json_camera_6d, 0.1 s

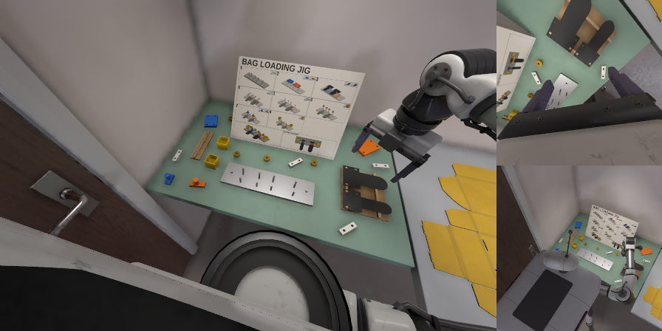R 324 -9 464, 0 59 80, 55 67 -50, 103. Base. Camera 1376, 0 -59 -81
{"arm": {"position": [0.324, -0.009, 0.464], "rotation": [0.836, -0.441, 0.327, 0.549, 0.672, -0.497], "gripper": 0.103}, "base": [0.000, 0.000, 0.000]}

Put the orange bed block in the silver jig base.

{"arm": {"position": [0.358, -0.023, 0.516], "rotation": [0.971, -0.193, 0.140, 0.238, 0.786, -0.570], "gripper": 0.103}, "base": [0.000, 0.000, 0.000]}
